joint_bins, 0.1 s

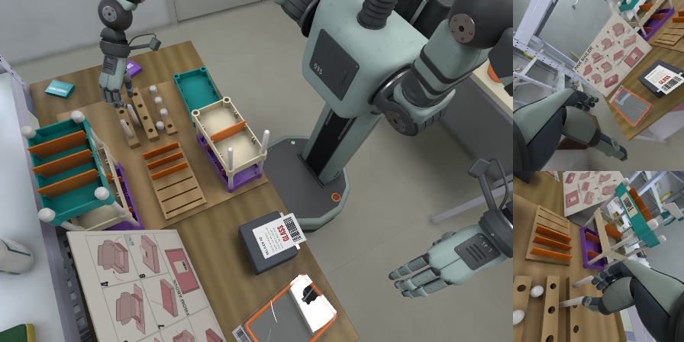R joints 125 40 47 79 35 -28 -77, 607 -240 949, -1 0 -100, 76 64 -1, 24, tips 13 21 105, 17 58 106, 3 58 105, -10 58 102. L joints 160 -3 -86 109 -76 -30 -19, 341 445 1118, 0 0 -100, -100 0 0, 81, tips 13 10 103, 18 -89 104, 3 -89 105, -11 -90 102. Torso joints 651. Base. Camera 631 345 1576, -30 -33 -90, -84 54 8

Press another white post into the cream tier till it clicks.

125 128 127 128 126 129 127 77 128 128 128 128 128 128 128 128 128 128 128 128 128 128 128 128 128 128 128 255 128 128 128 128 128 128 128 128 128 128 128 128 128 128 128 128
